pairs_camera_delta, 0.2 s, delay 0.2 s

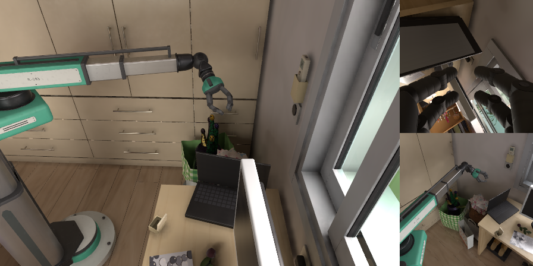R 102 -99 1098, 41 88 -22, 86 -46 -21, 20, tips 18 -19 146, 18 18 147, -18 18 147, -18 -18 147. Camera 923, -2 -79 -61

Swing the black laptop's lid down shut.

position x=+17 y=+22 z=-68 rotation rx=+1.1 ry=+15.8 rz=-6.5 grip=-1 thumb thumb_x=+0 thumb_y=+0 thumb_z=+1 index index_x=+0 index_y=+0 index_z=+0 middle middle_x=+0 middle_y=+0 middle_z=+0 ring ring_x=+0 ring_y=+0 ring_z=+0
